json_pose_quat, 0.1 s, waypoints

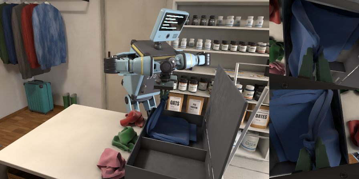R 482 -242 1041, 10 -4 -99, -75 -65 -5, 7. L 404 -141 1042, 26 -22 -94, 75 66 5, 7. Base. Camera 1216 -910 1467, -79 50 -35, 52 85 4
{"right": {"position": [0.482, -0.242, 1.041], "rotation": [0.002, -0.908, 0.416, -0.052], "gripper": 0.007}, "left": {"position": [0.404, -0.141, 1.042], "rotation": [0.167, 0.409, 0.896, -0.046], "gripper": 0.007}, "base": [0.000, 0.000, 0.000]}

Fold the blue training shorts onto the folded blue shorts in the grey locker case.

{"right": {"position": [0.511, -0.217, 1.014], "rotation": [0.026, -0.907, 0.416, -0.061], "gripper": 0.006}, "left": {"position": [0.434, -0.116, 1.014], "rotation": [0.174, 0.411, 0.894, -0.028], "gripper": 0.006}}
